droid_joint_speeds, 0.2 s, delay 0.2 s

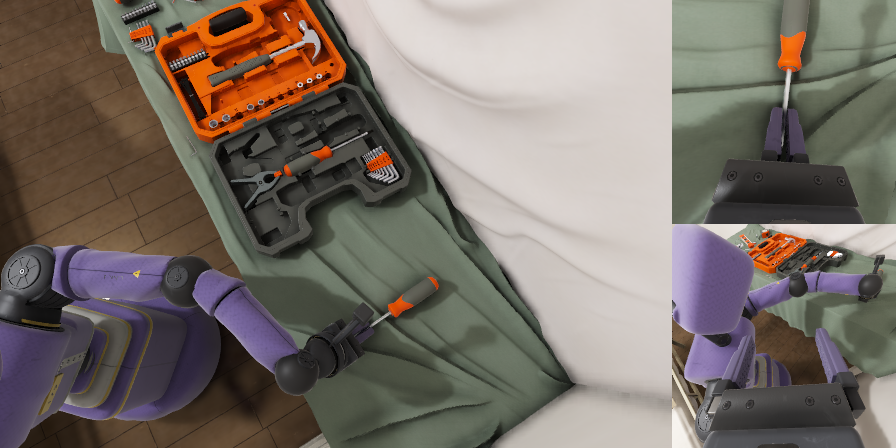R joints 117 40 -15 99 -50 95 8, 273 -97 305, 3 93 -37, 100 -4 -1, 68. L joints 113 19 -89 48 -131 82 81, 624 219 21, 51 49 -70, 75 -65 9, 5. Torso joints 102. Camera 559 186 772, -5 27 -96, 97 26 3

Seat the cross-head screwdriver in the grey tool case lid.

[0.00, 0.00, 0.00, 0.00, 0.00, 0.00, 0.00, 0.00, 0.01, 0.04, 0.00, 0.09, 0.00, 0.04, 0.04, 1.00, 0.000]
